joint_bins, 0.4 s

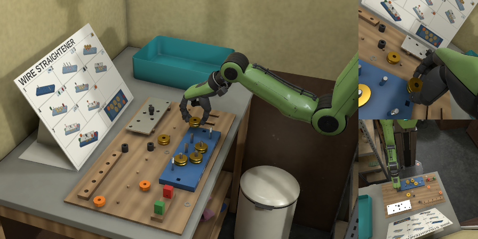R joints 14 3 100 -76 5, 557 -182 68, 1 0 -100, 100 -8 1, 31, tips 15 23 124, 24 68 126, 6 69 125, -10 43 56. Torso joints 757. Base. Camera 200 882 808, 30 -78 -55, -93 -37 2

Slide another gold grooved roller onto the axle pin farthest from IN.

126 106 140 118 93 43 128 128 128 128 128 128 128 128 128 128 128 128 128 128 128 128
